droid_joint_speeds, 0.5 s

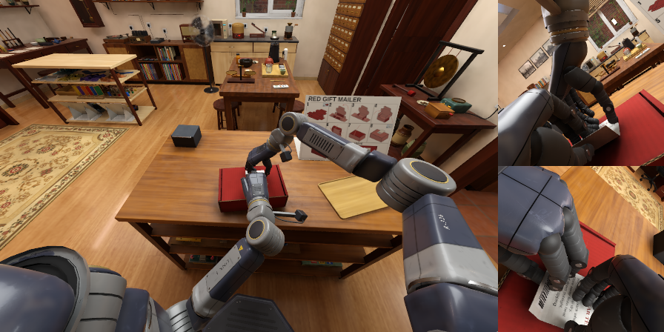R joints 12 85 -85 59 105 -71 -50, 541 31 913, 1 -11 -99, -6 99 -11, 25, tips 15 26 124, 21 65 125, 4 67 125, -12 67 122, -28 70 109. L joints -70 11 24 109 -66 -71 52, 483 36 925, 61 15 -78, -75 -19 -63, 2, tips 16 -39 124, 21 -56 125, 4 -57 125, -12 -51 120, -27 -53 109. Torso joints 530. Base. Camera 112 11 1393, 70 10 -71, 14 -99 0

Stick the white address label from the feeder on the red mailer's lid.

[0.00, 0.00, 0.00, 0.00, 0.00, 0.00, 0.00, 0.68, 0.000, 0.000, 0.000, -0.001, 0.006, 0.002, 0.000, 0.002, 0.001, 0.000, 0.000, 0.000, 0.000, 0.000, 0.000, 0.15, 0.65, 0.31, -0.05, 0.57, -0.55, -0.86, 0.79, -0.004, 0.014, -0.001, 0.000, -0.011, 0.000, 0.000, -0.006, 0.000, 0.000, -0.020, 0.002, 0.000, -0.019, 0.000, -0.002, 0.000, 0.000, 0.000]
